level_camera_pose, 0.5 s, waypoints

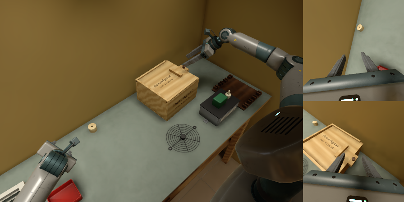R 194 771 1033, -68 71 18, 26 0 97, 70. L -395 805 478, -31 71 64, 75 60 -29, 63. Base. Camera 989, -1 73 68, 100 2 0
R548693508432571518526500597070 L401701369469571564575560471063 B500500500

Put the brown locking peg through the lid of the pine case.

R552670497432571518526500597070 L401701369469571563575559470063 B500499500
